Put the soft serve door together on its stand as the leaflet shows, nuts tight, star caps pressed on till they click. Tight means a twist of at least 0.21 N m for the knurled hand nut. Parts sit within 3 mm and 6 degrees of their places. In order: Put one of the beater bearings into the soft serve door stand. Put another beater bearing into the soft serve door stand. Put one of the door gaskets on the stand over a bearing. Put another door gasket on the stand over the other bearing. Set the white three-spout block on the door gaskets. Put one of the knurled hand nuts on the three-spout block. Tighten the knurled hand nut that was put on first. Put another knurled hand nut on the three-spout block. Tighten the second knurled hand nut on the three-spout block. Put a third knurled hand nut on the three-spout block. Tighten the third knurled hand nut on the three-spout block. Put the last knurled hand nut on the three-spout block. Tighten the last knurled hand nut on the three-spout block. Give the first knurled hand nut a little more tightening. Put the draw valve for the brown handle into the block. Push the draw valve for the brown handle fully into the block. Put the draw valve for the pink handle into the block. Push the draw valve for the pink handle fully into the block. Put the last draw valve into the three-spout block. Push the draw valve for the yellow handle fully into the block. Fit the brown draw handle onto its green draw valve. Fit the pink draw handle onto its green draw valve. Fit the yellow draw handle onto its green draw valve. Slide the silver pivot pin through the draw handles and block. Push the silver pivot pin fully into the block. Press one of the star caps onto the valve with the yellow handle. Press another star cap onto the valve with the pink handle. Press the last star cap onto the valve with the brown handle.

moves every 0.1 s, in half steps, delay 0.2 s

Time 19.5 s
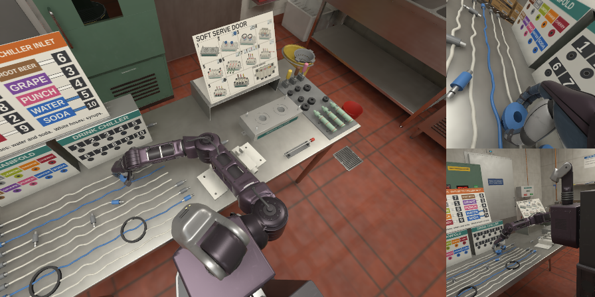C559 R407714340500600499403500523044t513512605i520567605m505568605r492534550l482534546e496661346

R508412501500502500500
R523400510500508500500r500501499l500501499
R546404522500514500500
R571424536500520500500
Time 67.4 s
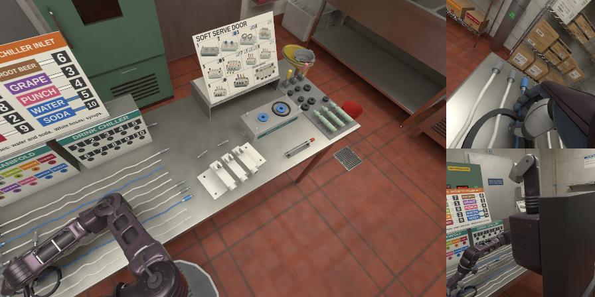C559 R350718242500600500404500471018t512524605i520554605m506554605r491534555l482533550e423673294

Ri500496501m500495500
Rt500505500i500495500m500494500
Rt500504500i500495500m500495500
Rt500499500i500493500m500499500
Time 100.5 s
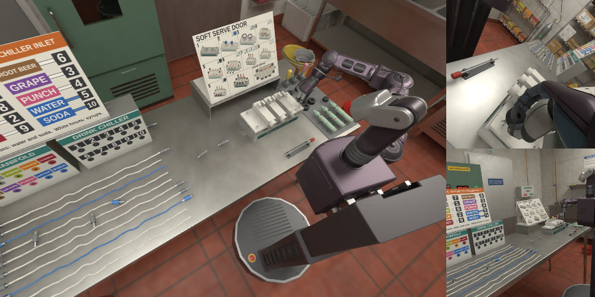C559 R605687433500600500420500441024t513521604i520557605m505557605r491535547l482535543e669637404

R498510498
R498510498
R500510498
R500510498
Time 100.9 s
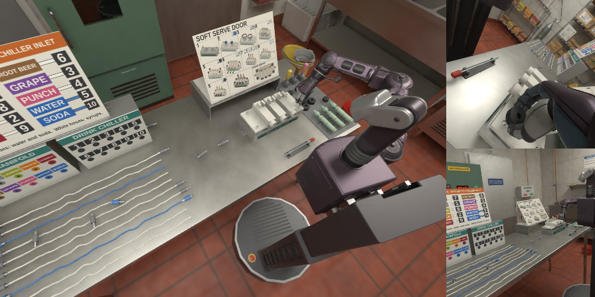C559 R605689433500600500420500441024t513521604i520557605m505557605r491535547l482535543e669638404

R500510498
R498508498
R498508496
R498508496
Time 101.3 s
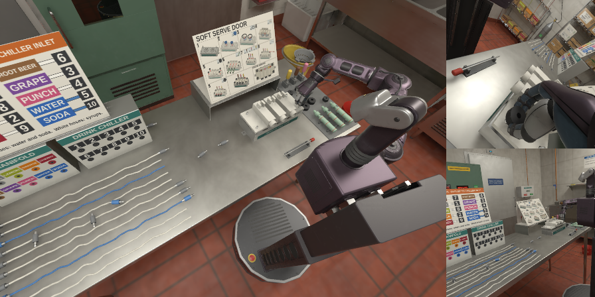C559 R605691433500600500420500441024t513521604i520557605m505557605r491535547l482535543e669639404

R500506498
R500506498
R498504498
R498502498
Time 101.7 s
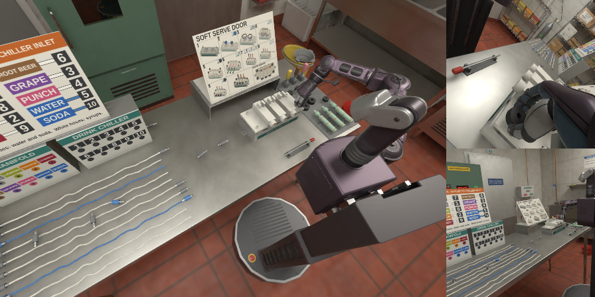C559 R605693433500600500420500441024t513521604i520557605m505557605r491535547l482535543e668640404

hold
hold
R498500498502504500500
R498498498502516500500
R500498498500552500500e538488477
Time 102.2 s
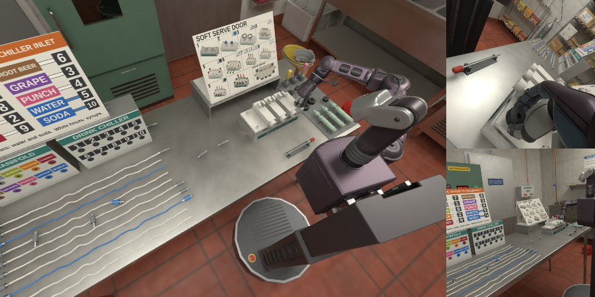C559 R605694433500600500420500441024t512521604i520557605m505557605r491535547l482535543e668641404

R500498498500590500500i498492498m501494498r500501500
R500498498500608502500
R500500498502608502500
R500500498500602502500e537472467
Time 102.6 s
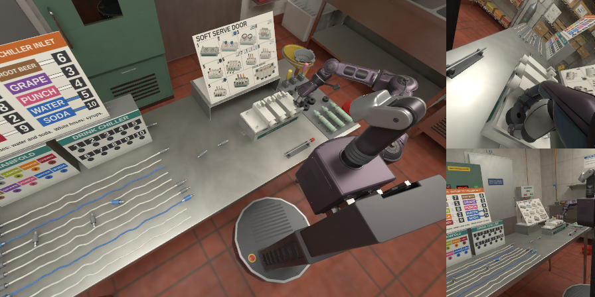C559 R605694433501600500405501470024t512521604i520557605m505557605r491535547l482535543e675639400

R500498496500592502500
R498500496500588500500
R498500496500590500500
R498498498500594500500
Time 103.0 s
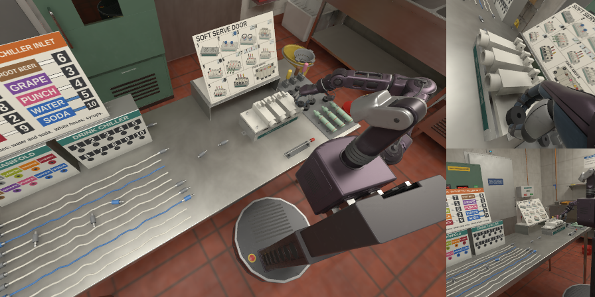C559 R605694433500600500408500539024t511521604i520557605m506557605r491536547l482535543e683634394

R498498498502600500500t505515496
R498498498502608500500t505514497
R498498498502588500500t502507499i499496499m500497499
R498498498502548500500t499500500i500501500m500501500
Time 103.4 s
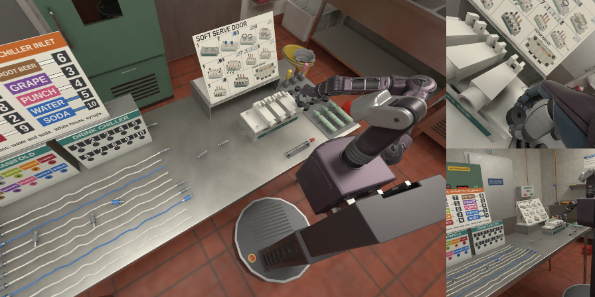C559 R605694433500600499449501586024t511521604i520557605m506558605r491536547l482535543e680633396

Rt499498500i500503500m500503500
Rt500496500i500505500m500504500
Rt501492500i500508500m500507500r500499502l500499502
Rt502493500i500506500r500498503l501498503
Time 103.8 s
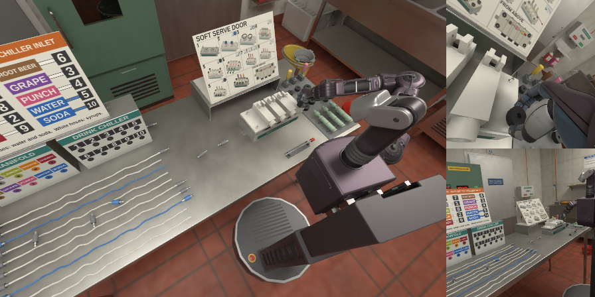C559 R605694433499600500486500599027t510520605i520559605m506559606r491536547l482535543e674633400

Rt502496500i500503500r500497504l500498505
Rr500499505l500499503
hold
Rr500501503l501500501
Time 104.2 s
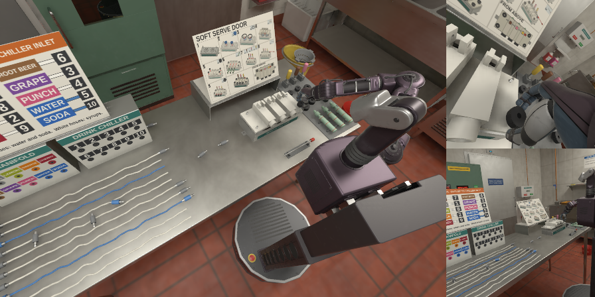C559 R605694433500600500486500599041t512513605i520566605m506566606r491534550l482533546e674633400

R498500498500486500500r500500502l501500501
R498500498500464500500
R500500498500446500500m500499500r500500501l500500501e534500475
R500498498500440500500l500500502
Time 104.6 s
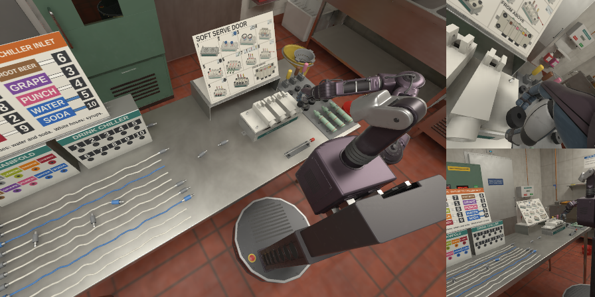C559 R605694433500600500483500599041t512513605i520566605m506566606r491534554l482533548e675633400

R500498498502454500500
hold
R498500498500494500500
hold
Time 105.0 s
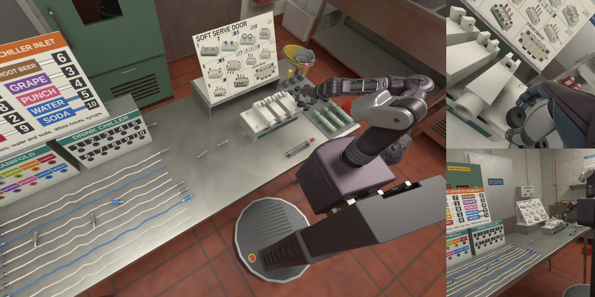C559 R605694433500600501449499586040t512513605i520566605m506565606r491534555l482533550e680634395

hold
R493500511
R485500519498502500500
R475500514
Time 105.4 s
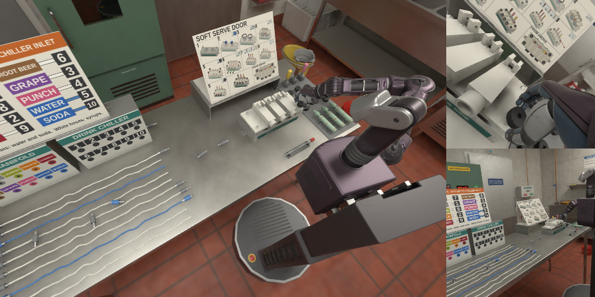C559 R605694433500600501447499585040t512513605i520566605m506565606r491534555l482533550e681634395

R468500505t501502500
R467500509t502506500
R469498518t503509500
R482500530t502511500
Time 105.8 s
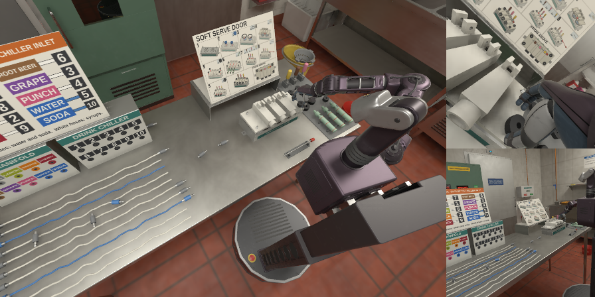C559 R601694435500600499448501585047t510506604i520566605m506565606r491534555l482533550e677633398

R497500534t499513499
R515500531t496512499e500494498
R526500522t493508499
R535502507t492502500
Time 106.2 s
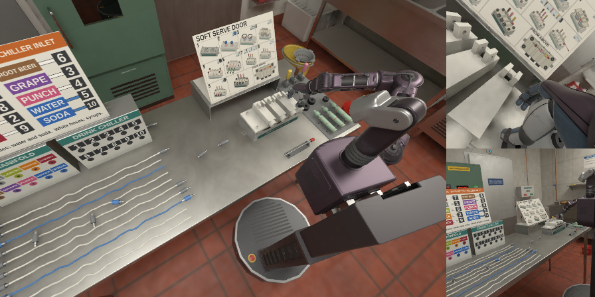C559 R597694440500600499448500585041t519512605i520566605m506565606r491534555l482533550e673633401

R534502493t492497500
R526502478t493493501
R516500469t496490501
R501500464t499488501
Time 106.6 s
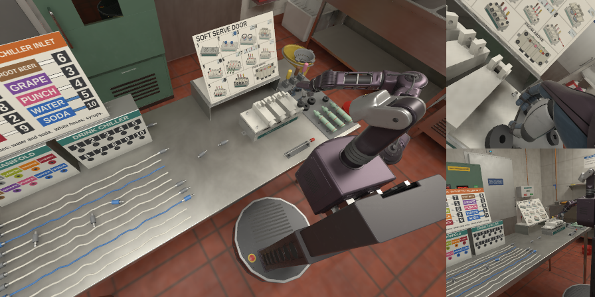C559 R603694443500600500448500585029t513524603i520566605m506565606r491534555l482533550e676633399

R487500465t502488501
R474500472t505489501
R465500485t509493501
R462500501t512498501
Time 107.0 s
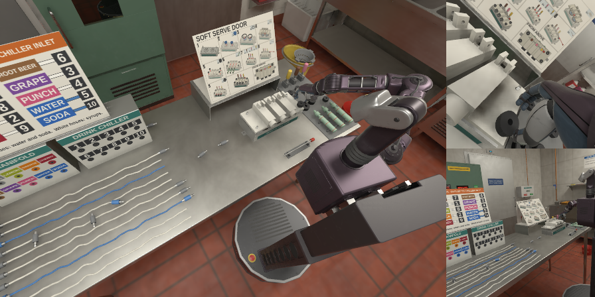C559 R604694437500600500448500585038t503515603i520566605m506565606r491534555l482533550e679633397

R469498517t511504501
R482498528t508509501
R497500532t504512500
R512500529t499513500
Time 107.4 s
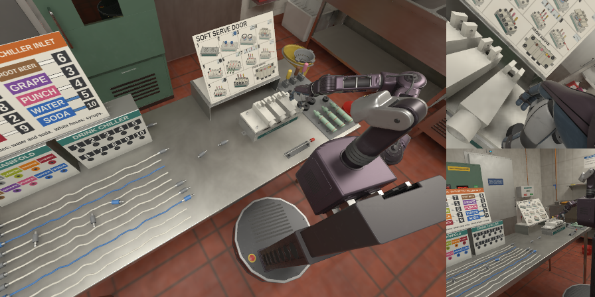C559 R598694437500600500447500585051t514502604i520566605m506565606r491534555l482533550e674633400

R524500524t497512500
R535502511t492508500
R536504495t490502500e527498482
R530504478t488496501
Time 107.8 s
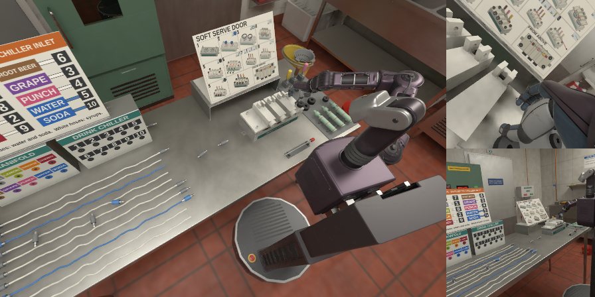C559 R599694442500600500448500585037t524516604i520566605m506565606r491534555l482533550e674633400

R517502467t489489501
R503502462t493485502
R487502463t499483502
R472502472t503485501
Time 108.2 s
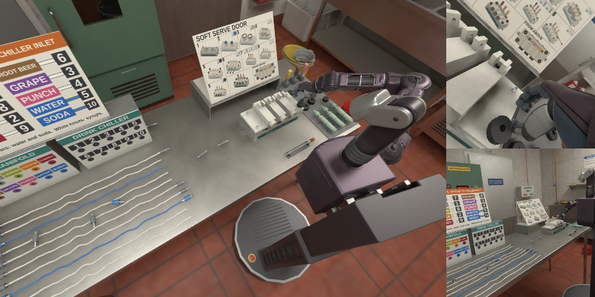C559 R605694441500600500448500585026t510527603i520566605m506565606r491534555l482533550e679633397

R463500483t507490501
R462498501t510496501
R469498517t512503501
R482500528t510508501
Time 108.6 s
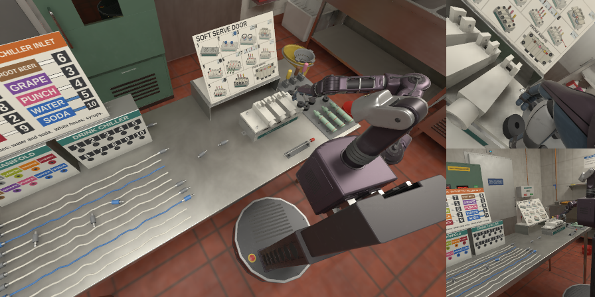C559 R601694436500600500448500585048t503505603i520566605m506565606r491534555l482533550e677633398

R497500534t506512500
R513500531t501514500
R524500524t498514500
R535502509t494510500
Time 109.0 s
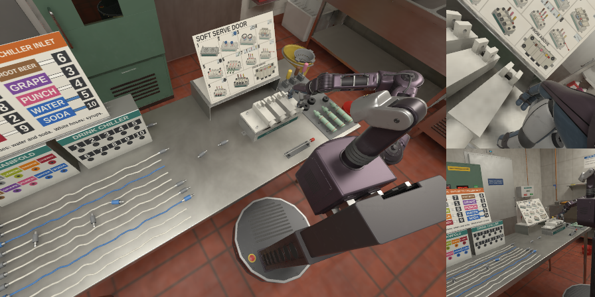C559 R597694440500600499447500585051t521502604i520566605m506565606r491534555l482533550e673633401

R538504495t492504500
R530504480t490497501
R519504466t489490502e519498484
R503504460t487484503
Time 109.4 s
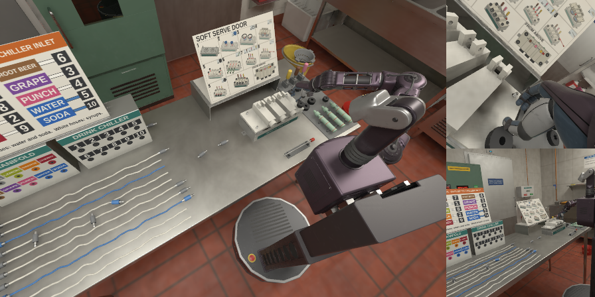C559 R602694443499600500448500585028t524525602i520566605m506565606r491534555l482533550e676634399

R489504459t491478503
R473504468t497474503
R464502481t503478502
R462500499t508487501
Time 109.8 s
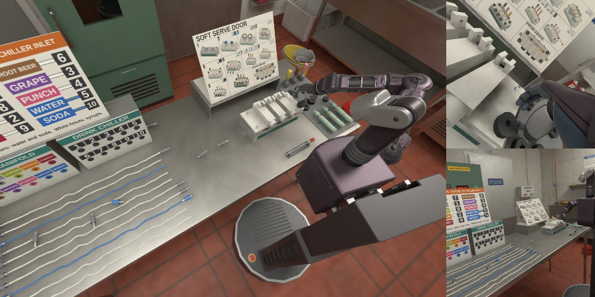C559 R604694438500600500448500585028t502525602i520566605m506565606r491534555l482533550e679633397

R469500515t512497501
R482500528t514504502
R495500535t512510501
R509500533t505514500
